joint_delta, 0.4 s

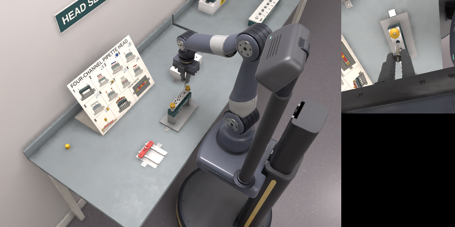R joints 14 10 106 0 64 -103, 373 -76 223, 0 0 -100, -100 1 0, 14. Torso joints 549. Base. Camera -111 793 1262, 33 -51 -79, -84 -55 1

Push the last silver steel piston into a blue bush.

R499512512500476501486 B500500500
